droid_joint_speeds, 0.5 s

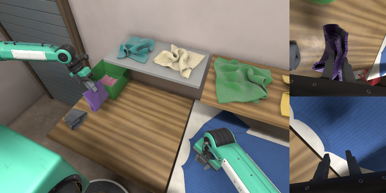R joints 68 86 -86 121 -101 76 -116, 415 -455 130, 0 -1 -100, -47 -88 1, 36. L joints 92 53 -98 115 101 -62 58, 518 150 227, 0 -42 -91, 0 -91 42, 17. Torso joints 690. Base. Camera 119 -328 808, 60 27 -75, 41 -91 -1

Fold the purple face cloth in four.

[0.01, 0.00, -0.02, -0.01, -0.01, -0.01, 0.00, 0.68, 0.07, 0.16, 0.12, -0.30, 0.26, -0.27, -0.46, 0.92, 0.004, 0.000, 0.000, 0.000]
